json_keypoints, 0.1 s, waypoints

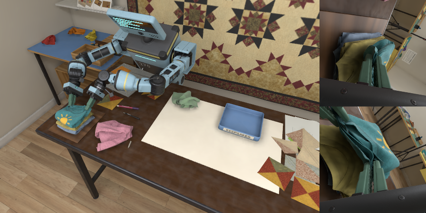R 726 -167 90, 77 47 -42, 56 -18 81, 5. L 699 -63 86, 83 -5 -55, 55 12 83, 6. Base. Camera 1250 739 900, -64 -37 -68, -50 87 -1
{"right": {"points": [633.5, -223.7, 141.4, 719.0, -164.5, 80.2, 733.1, -169.1, 100.7]}, "left": {"points": [599.4, -57.4, 152.2, 706.6, -61.8, 96.9, 692.4, -64.9, 75.7]}, "base": [0.0, 0.0, 0.000]}

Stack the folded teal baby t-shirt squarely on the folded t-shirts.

{"right": {"points": [625.9, -226.8, 139.9, 706.8, -165.1, 74.9, 722.9, -169.8, 96.1]}, "left": {"points": [591.9, -59.3, 152.6, 696.4, -62.4, 92.1, 680.3, -65.5, 70.6]}, "base": [-0.1, 0.4, -0.001]}
